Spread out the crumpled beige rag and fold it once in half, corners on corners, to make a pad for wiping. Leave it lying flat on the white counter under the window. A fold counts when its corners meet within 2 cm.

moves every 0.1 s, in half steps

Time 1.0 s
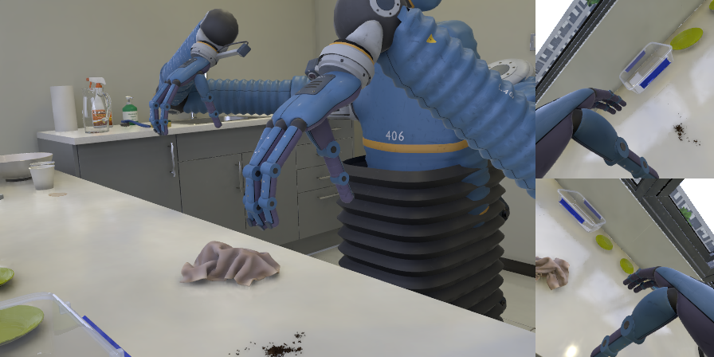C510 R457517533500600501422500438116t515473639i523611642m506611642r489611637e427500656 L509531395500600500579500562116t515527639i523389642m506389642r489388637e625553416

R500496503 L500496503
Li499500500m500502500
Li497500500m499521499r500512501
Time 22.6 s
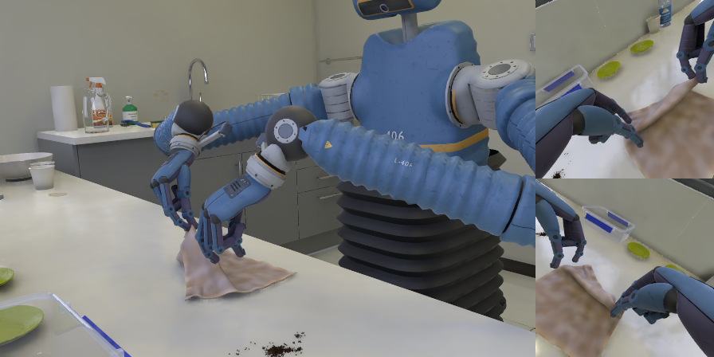C510 R458562496527594478430504429000t517535644i516551642m506537568r491536558e428534643 L479566458492594533592494538015t516480644i515434644m505465579r491468571e618551416

L464506489501534499500e462498504
L471508490501530499500t499501500
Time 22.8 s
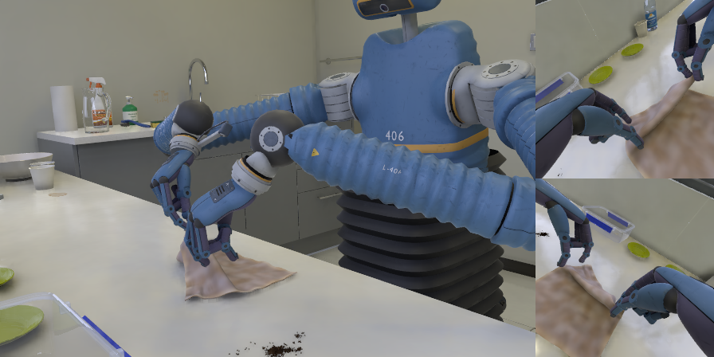C510 R458562496527594478430504429000t517535644i516551642m506537568r491536558e428534643 L475567457497594534597493525017t516482644i515434644m505466580r491468571e615550416

L477512493500526500500
L481516494500516500500m501500501
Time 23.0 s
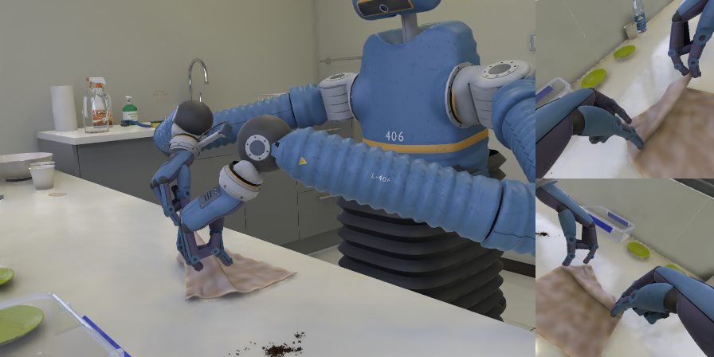C510 R458562496527594478430504429000t517535644i516551642m506537568r491536558e428534643 L473569456501594535599493516017t516483644i515434644m505466580r491468571e612550416

L484524497t499500501
L489534498
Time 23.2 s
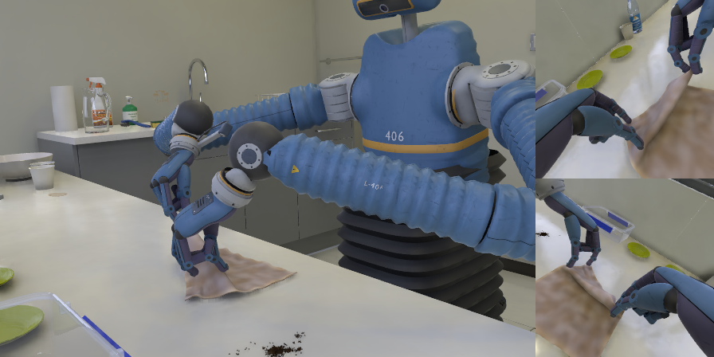C510 R458562496527594478430504429000t517535644i516551642m506537568r491536558e428534643 L471571455502594535599493513017t516482645i515434644m505466580r491468571e610552417

L493536499500500500500
L497532500t499500500
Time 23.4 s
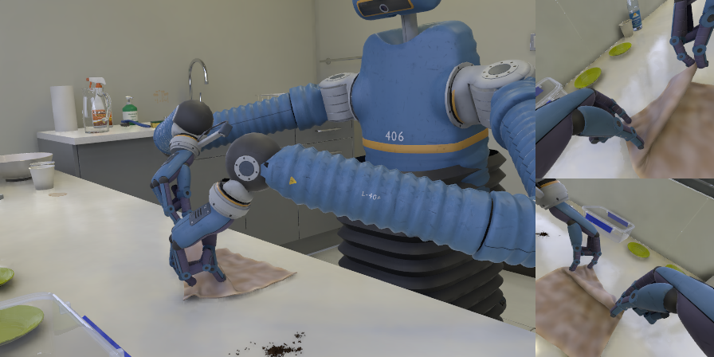C510 R458562496527594478430504429000t517535644i516551642m506537568r491536558e428534643 L470575455502594535599493513017t516482645i515434644m505467580r491468571e610553418

L499526501t499499499i500501499
Li500502499
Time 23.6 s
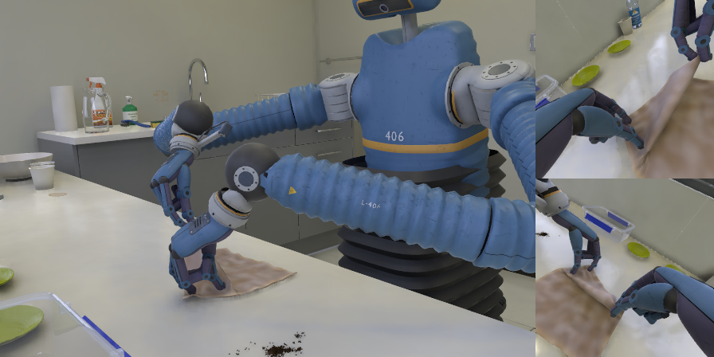C510 R458562496527594478430504429000t517535644i516551642m506537568r491536558e428534643 L469578455502594535599493513016t516482645i515435643m505467580r491468571e610555418

L501504501t500493501i501513496m501499498r500500498
R501498501 L503504503t500478500i502525490m501500496r500500496
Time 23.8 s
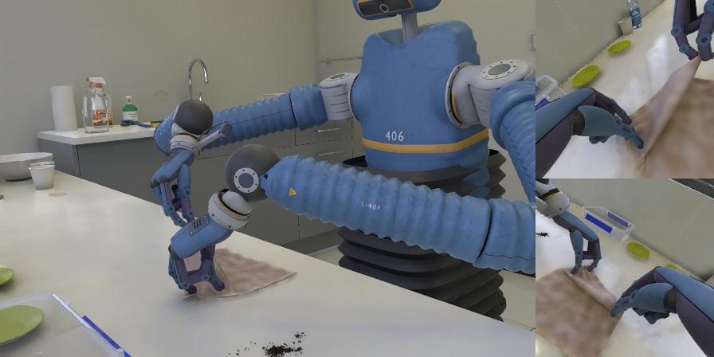C510 R458562496527594478430504429000t517535644i516551642m506537568r491536558e428534643 L469579455502594535599493513013t516480645i516439642m506466580r491468570e610555419

Lt501466497i504532485m501500496
Lt500467496i503523489m501500496r500500496
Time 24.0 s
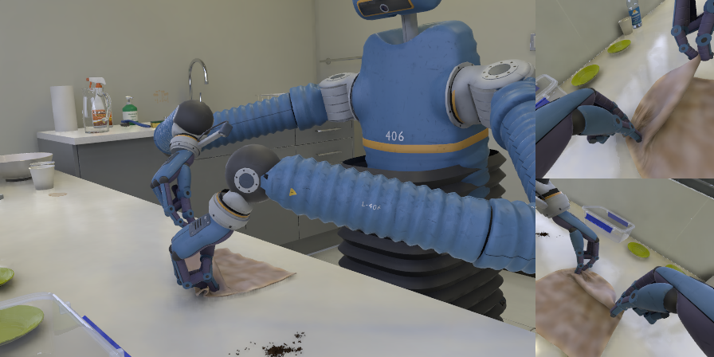C510 R458562496527594478430504429000t517535644i516551642m506537568r491536558e428534643 L470579455502594535599493513000t517470645i516456635m506466577r491468567e610555419

Lt500470495i503518493m500500496r500499496
Lt500469495i503519492m500500496
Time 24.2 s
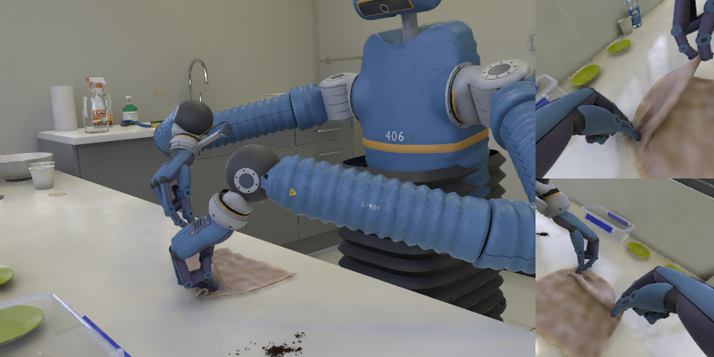C510 R458562496527594478430504429000t517535644i516551642m506537568r491536558e428534643 L470579455502594535599493513000t517469645i516457636m506465576r491468565e610555419

Lt500468494i503521490m500500496r500499497
Lt500467494i503522488m500500496r500499497
